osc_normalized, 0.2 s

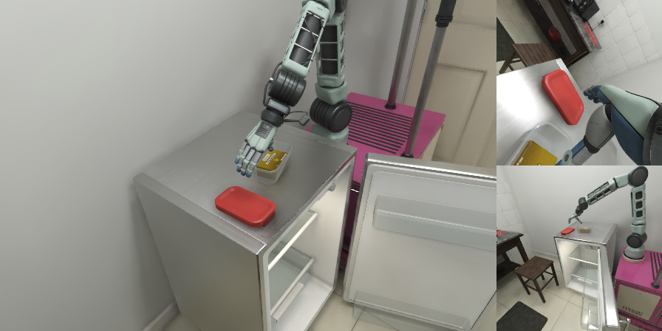R 828 3 946, 3 -24 -97, 99 12 0, 81, tips 13 -25 95, 18 104 95, 3 105 96, -11 105 93, -24 100 76. Camera 1404 487 1504, -59 -54 -60, -63 77 -7

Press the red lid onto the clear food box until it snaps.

[0.272, 0.056, -0.039, -0.026, 0.001, -0.100, -1.00, 0.000, 0.000, 0.000, 0.000, 0.000, 0.000, 0.000, 0.000, 0.000, 0.000, 0.000, 0.000, 0.000, 0.000, 0.000]
